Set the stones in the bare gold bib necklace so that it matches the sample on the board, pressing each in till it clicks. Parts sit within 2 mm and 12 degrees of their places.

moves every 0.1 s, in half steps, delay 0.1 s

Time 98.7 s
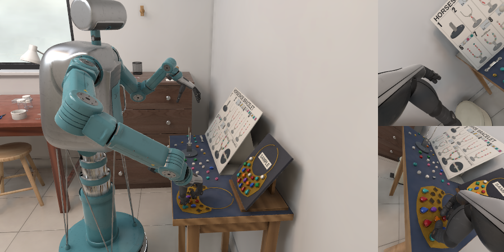C521 R503642441500600500567500575010t517529606i517565608m507543575e430555412 L499606621500600500400500492096t515512623i521394624m504394625e424601647

R498468522t500502500
R496470553i500497500
R494474585500498500500i500498500
R491482611
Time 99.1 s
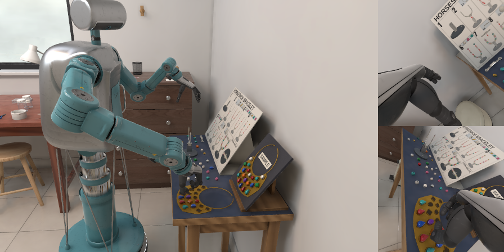C521 R502637449500600500567500575008t517530606i518564608m507543575e428554412 L499606621500600500400500492096t515512623i521394624m504394625e424601647

R490490626500498500500e534502511
R490496632e549506519
R492500632500498500500e557514526
R490506632e565524536
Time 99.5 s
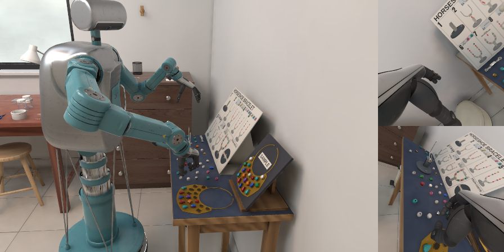C521 R500635475500600499565500576007t517531606i518563608m507543575e435554414 L499606621500600500400500492096t515512623i521394624m504394625e424602647

R489512627502498501500e565534542
R491524613e562540547
R492536593
R497542559
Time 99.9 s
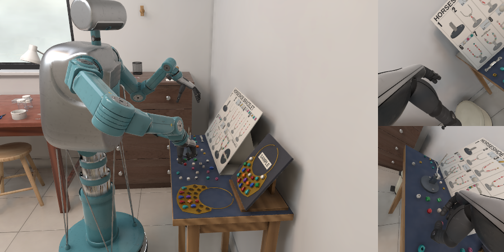C521 R498639501500600500564500577007t517531606i518563608m507543575e449561423 L499606621500600500400500492096t515512623i521394624m504394625e424601647

R499540527
R500526506
hold
hold
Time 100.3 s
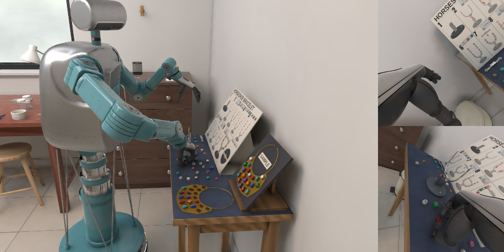C521 R498645507500600500564500577007t517531606i518563608m507543575e454567428 L499606621500600500400500492096t515512623i521394624m504394625e424601647

hold
hold
R498502499500498500500t500501500i500497500
Rt500503500i500495500
R501502498t500503500
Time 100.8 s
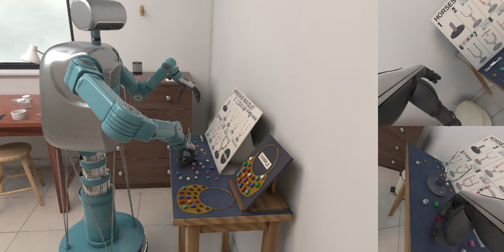C521 R498646506500600500564500577006t517532606i518562608m507543575e453567428 L499606621500600500400500492096t515512623i521394624m504394625e424601647

Rt500503500i500495500
Rt500503500i501495500
Rt500499499i500499499
R500500500t501501498i501498498m500500498
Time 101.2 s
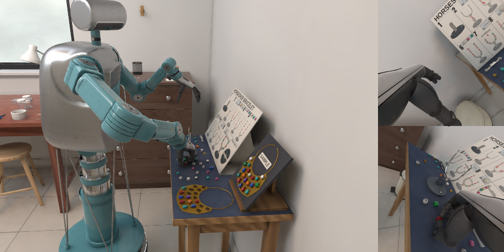C521 R498646506500600500564500577002t517534607i518557609m507543575e453567428 L499606621500600500400500492096t515512623i521394624m504394625e424601647

Rt501502498i501498498m500500497
Rt500503499i500497499
R500498500t500504499i500496499m500500497
R501482496t500504498i500495498m500500497
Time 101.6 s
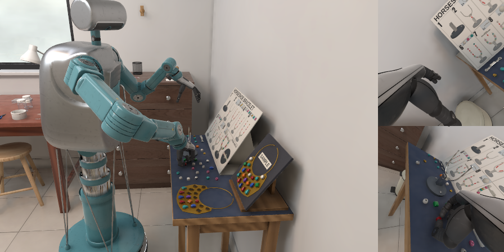C521 R498645506500600500564500577001t518534606i518557608m507543572e453567428 L499606621500600500400500492096t515512623i521394624m504394625e424602647

R504464486498496499500t500506498i501494498m500500497
R507456456498482499500i501494497m500500497
R513458427499470502500m500500497
R518472416500466500500t501507497m500500497
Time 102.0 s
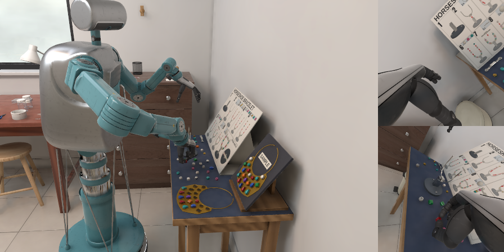C521 R499637497500600499554501584001t517534607i518557608m507544568e450559423 L499606621500600500400500492096t515512623i521394624m504394625e424601647

R519486420500464500500
R517492422500462500500m500500497
R520496410500456500500e478520490
R522502392500448500500e490528499
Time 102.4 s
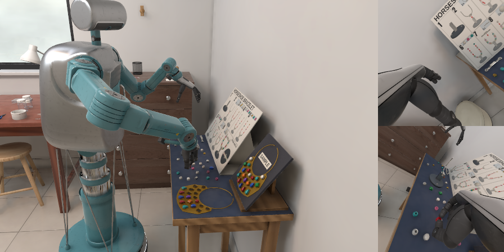C521 R503635482501600499533501594001t517534607i518557608m507544565e446556420 L499606621500600500400500492096t515512623i521394624m504394625e424602647

R522508386502446501500m500501498
R522512394502454501500
R518524418500468500500
R510534447498482499500
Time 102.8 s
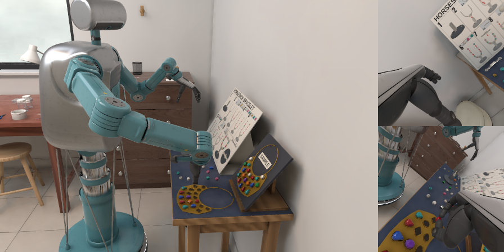C521 R507638458500600501497499600002t517534607i518557608m507544563e448562423 L499606621500600500400500492096t515512623i521394624m504394625e424601647

R505530474
hold
hold
hold
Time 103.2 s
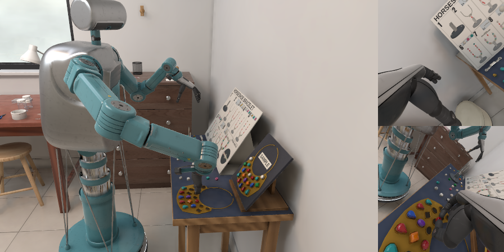C521 R508642454500600501494500600002t517534607i518557608m507545563e449564424 L499606621500600500400500492096t515512623i521394624m504394625e424601647

R500508500
R500516500
R499516502
R499510502
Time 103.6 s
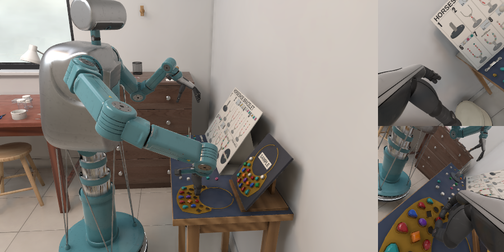C521 R508644454500600500494500600002t517534607i518557608m507545563e450565425 L499606621500600500400500492096t515512623i521394624m504394625e424601647

R500506500
R500506500
hold
hold
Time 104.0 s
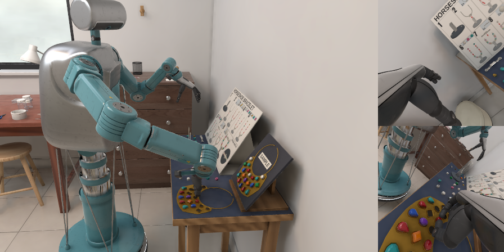C521 R508644454501600500494500600002t517534607i518557608m507545563e450566425 L499606621500600500400500492096t515512623i521394624m504394625e424601647

R500504500t501503499i501497499
R500502500t500500501i500499500
R500494500t500499500i500501500
R500488500t500498500i500502500
R500488500t500498500i500503500
Rt500499500i500504500m500499505
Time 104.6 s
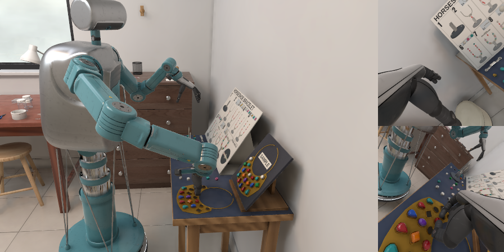C521 R508643454501600500494500600004t518532607i519558608m507545563e450565425 L499606621500600500400500492096t515512623i521394624m504394625e424601647

Rt500501500i499502500m500498507
Rm500499509
Rt500503500i500497500m499500508
R501502498t500505500i501495500
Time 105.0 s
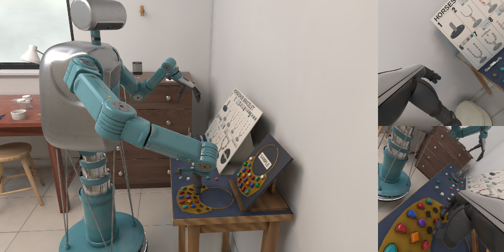C521 R508643454501600500494500600003t518533607i518560608m507543572e450565425 L499606621500600500400500492096t515512623i521394624m504394625e424601647

R501502496499500502500i501494500
Ri501494500
R501502498i500494499
R500508500t500502499i500496499
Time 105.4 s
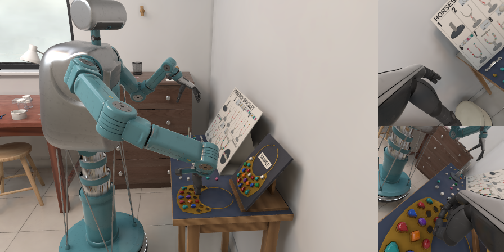C521 R508643454500600500494500600000t518537607i519554609m506543574e450565425 L499606621500600500400500492096t515512623i521394624m504394625e424601647

R500512500
R499516498t500504500
R497520497
R497526497
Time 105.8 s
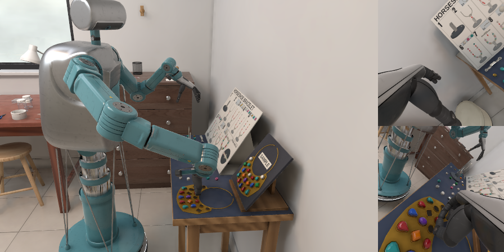C521 R508644454500600500494500600000t517538606i519552607m506543574e450566425 L499606622500600500400500492096t515512623i521394624m504394625e424601647

R497528497
R497530497
hold
hold
R498512499t500493502i498510502
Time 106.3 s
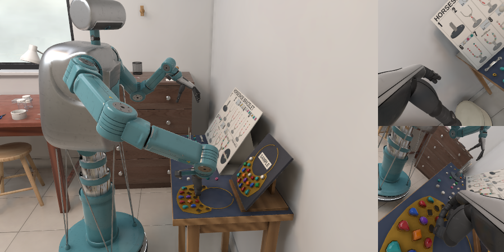C521 R508644454500600501495499600000t517539606i519553606m506543574e450566426 L499606622500600500400500492096t515512623i521394624m504394625e424601647

R499500502t500490503i498513502e501490496
R499492502t500488503i498515502
R499484502t501493500i499509501
R502474507t500500499i500500499
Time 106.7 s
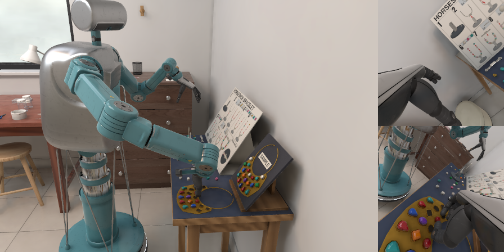C521 R508642454500600500494500600012t518528608i517567608m506543574e450564425 L499606621500600500400500492096t515512623i521394624m504394625e425602648

R508468519i500496499
R519468546500498500500t500503499
R528472574
R536482598500498500500
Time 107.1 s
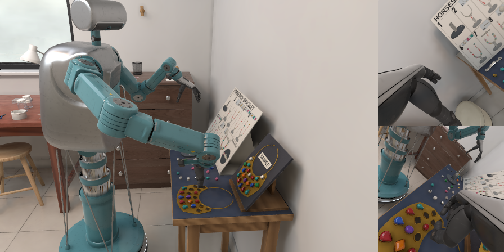C521 R512636463500600500493500600007t518531606i518564608m506543574e453563426 L499606621500600500400500492096t515512623i521394624m504394625e425602648

R543492613500496500500i500499500e556504554
R545502619e561508568
R544510617501496498500e557514573
R537526603e548522575
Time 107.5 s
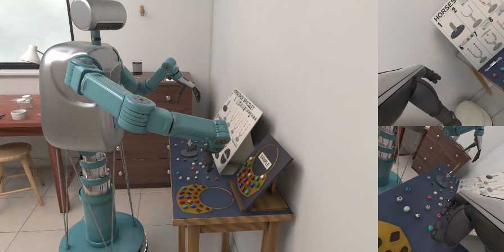C521 R521636488500600500491500600007t518532606i518563608m506543574e465565440 L499606621500600500400500492096t515512623i521394624m504394625e424601647

R530538580500498500500
R518544548
R507542520
R501526504501500498500
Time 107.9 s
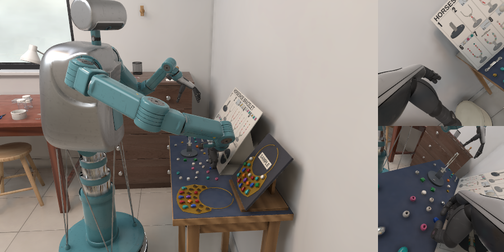C521 R525643499499600499490500599007t518532606i518563608m506543574e471569451 L499606621500600500400500492096t515512623i521394624m504394625e424601647

hold
hold
hold
R502500501t500504500i501495500
hold
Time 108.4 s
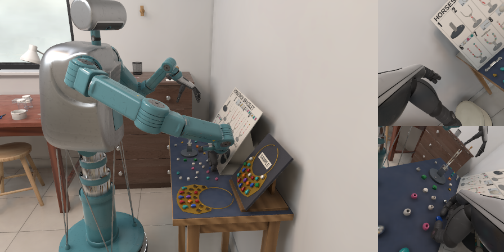C521 R525646499500600500490500599007t518532606i518563608m506543574e471571452 L499606621500600500400500492096t515512623i521394624m504394625e424601647

R501500502i501495500
Rt500502500i500495500
Ri500495500
Rt500498499i500499499
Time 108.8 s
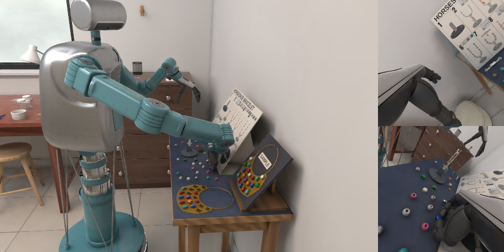C521 R526645500500600500490500599000t518535607i518558608m506543574e471571453 L499606621500600500400500492096t515512623i521394624m504394625e424601647

Rt500500498i500498498m500500499
R501498498t500502498m500500497
R499482498t500503499i500496499
R496466491t501504499i501496499m500500497
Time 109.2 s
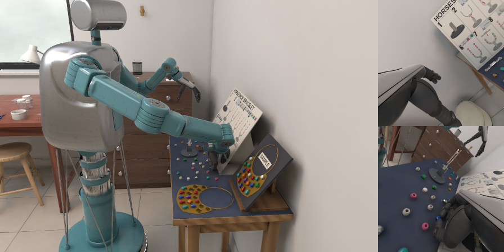C521 R526645499500600500490500599001t518534606i519557607m506543572e471571452 L499606621500600500400500492096t515512623i521394624m504394625e424601647

R483458471i501495498m500500497
R471458447502502501500t500506498i501494497m500500497
R457468418502504501500m500500497e454470417
R447482401500504500500t500507497m500500497e441472416
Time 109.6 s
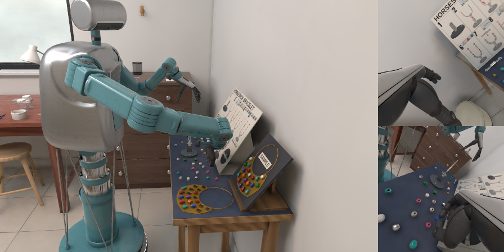C521 R521636491500600500491500600001t518534607i519556608m506543569e467567443 L499606621500600500400500492096t515512623i521394624m504394625e424601647

R443494394500504500500t501507497m500500497e436480423
R445502396500504500500
R450514408499504502500t501506497i501495497m501500497
R460520425t501504498i501496498m500501498
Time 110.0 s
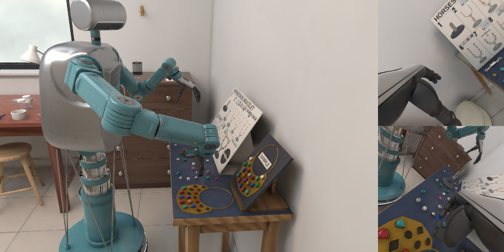C521 R509636469501600500494500600001t517534607i518556608m506543566e453562426 L499606621500600500400500492096t515512623i521394624m504394625e424601647

R473528452t501503498i501497498m500501499
R486532474m500501501
R495522488m500500502
Rm500500502
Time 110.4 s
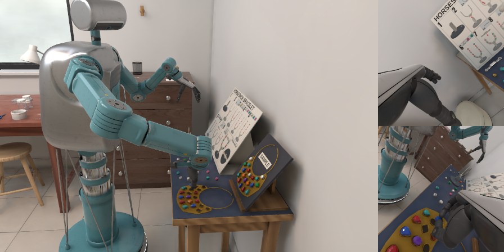C521 R504641460500600500494500600001t518534607i519556608m506544565e447563422 L499606621500600500400500492096t515512623i521394624m504394625e424601647

hold
hold
R499508502500492500500
R499514504500484500500
R499514504500486500500
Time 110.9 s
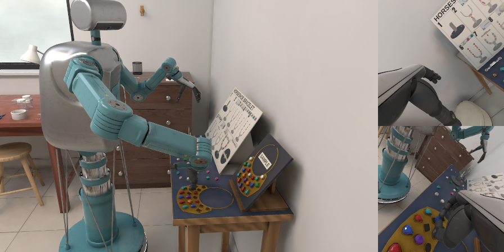C521 R504642460500600500492500600001t518534606i519556608m506544566e448564423 L499606621500600500400500492096t515512623i521394624m504394625e424601647

R499510502
R500508500
R500506500
R500504500
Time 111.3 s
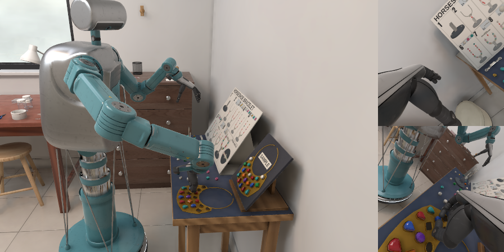C521 R504645461500600500486500599001t518534606i519556608m506544566e449565424 L499606621500600500400500492096t515512623i521394624m504394625e424601647

Rt500504499
Rt500504498i500496498
Rt500505498i500495498m500500499
Rt500504498i500496498
Rt500501500i500499500
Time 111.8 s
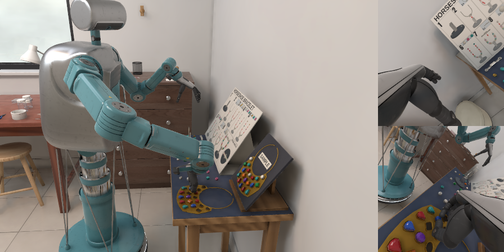C521 R504645461500600500486500599001t518534606i519556608m506544566e449565424 L499606621500600500400500492096t515512623i521394624m504394625e424601647

R500500500t500499500i500501500m500500501
R500494500t500498500i500502500m500500501
R500486500t500498500
R500488500t500499500i500503500m500500502
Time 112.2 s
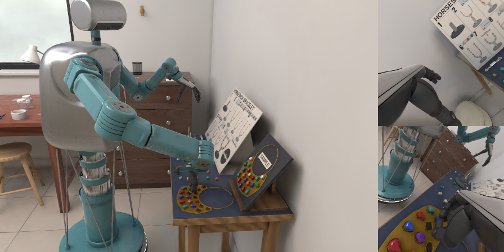C521 R504644461500600500486500599002t518533606i519557608m506544566e449565424 L499606621500600500400500492096t515512623i521394624m504394625e424601647

Rt500501500m500499505
Rt500501500m500500506
Rm500500505
Rt500502500i500497500m500500504
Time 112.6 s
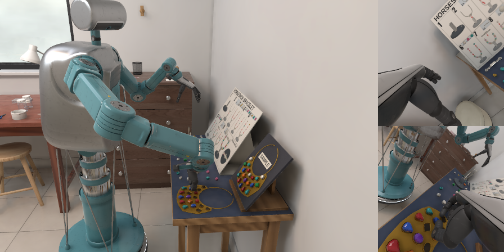C521 R504643461500600500486500599004t518533606i519560608m506544571e449564424 L499606621500600500400500492096t515512623i521394624m504394625e424601647

R501500498t500505500i500495500
R501500496
Ri501495500
R500502500i501495500
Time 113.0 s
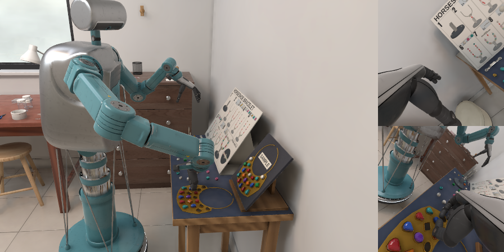C521 R504643460500600500486500599000t518537606i519556608m506543574e449564424 L499606621500600500400500492096t515512623i521394624m504394625e424601647

R500508500t500501500
R501512498t500502500i500497500
R499514498t500503500
R499520498499500502500t500504500
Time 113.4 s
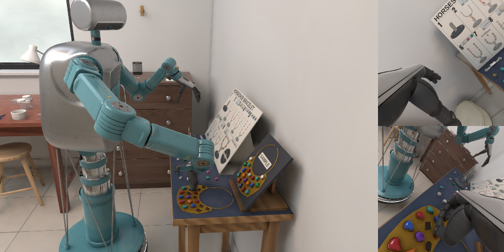C521 R504643460500600500486500599000t518538606i520552607m506543574e449565424 L499606621500600500400500492096t515512623i521394624m504394625e424601647

R497524497
R497528495
hold
hold
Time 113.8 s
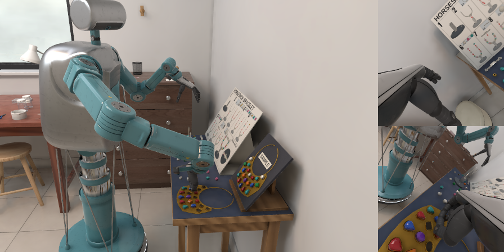C521 R504644460500600501487499599000t517540605i519552606m506543574e450566425 L499606622500600500400500492096t515512623i521394624m504394625e424601647

hold
R499510498t500492502i498510502
R500496500t501487503i498515502e501490498
R500490500t500487503i497517502e501488496
R500484500t500493501i499509501e499488496
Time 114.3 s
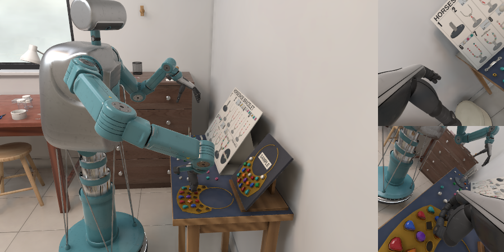C521 R504644460500600500486500599000t518536606i518558607m506543574e450565424 L499606621500600500400500492096t515512623i521394624m504394625e424602647

R499472502t500500499i500499500
R499456502
R501434504500498500500
R501414511500496500500i500498500
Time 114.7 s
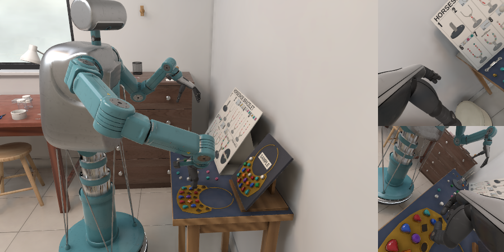C521 R504638460500600500486500599009t518530607i517565608m506543574e449562423 L499606621500600500400500492096t515512623i521394624m504394625e424601647

R504400532500494500500
R504398555498492499500
R507414583498490499500e529472516
R507438605498490501500e546482531
